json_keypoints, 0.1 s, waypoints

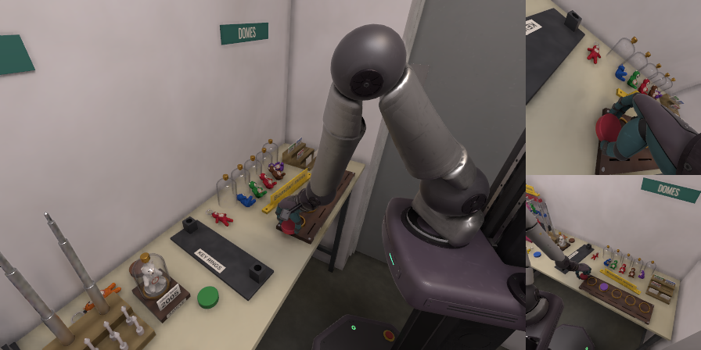R 404 -115 908, -8 -9 -99, 77 -64 0, 51, tips 15 14 124, 23 79 126, 6 80 125, -10 40 59, -21 40 54. Base. Camera 346 510 1499, 19 -82 -54, -97 -23 0
{"arm": {"points": [412.8, -104.0, 1027.2, 376.3, -92.2, 908.1, 430.7, -137.1, 907.9], "thumb": [15.4, 13.9, 124.2], "index": [23.4, 79.5, 125.6], "middle": [6.1, 79.5, 125.0], "ring": [-10.1, 40.4, 59.0], "little": [-21.1, 39.8, 53.6]}, "base": [0.0, 0.0, 0.000]}

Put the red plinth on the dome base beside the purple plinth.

{"arm": {"points": [398.0, -148.6, 1038.3, 367.4, -140.8, 919.2, 410.0, -176.6, 918.9], "thumb": [16.0, 21.1, 123.4], "index": [23.3, 75.4, 125.3], "middle": [6.2, 76.6, 124.3], "ring": [-10.4, 40.5, 58.6], "little": [-20.5, 40.0, 53.1]}, "base": [-0.8, -0.2, 0.000]}
